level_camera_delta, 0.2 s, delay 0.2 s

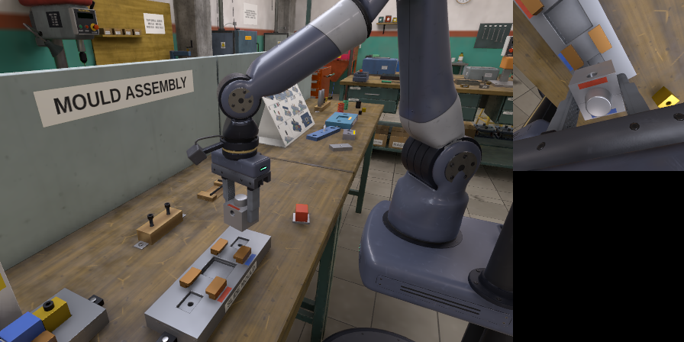R -28 314 515, 1 100 0, -76 0 65, 50. Base. Camera 423, 0 41 91, 100 -1 0

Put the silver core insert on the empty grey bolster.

R466510428500471500490 B500500500
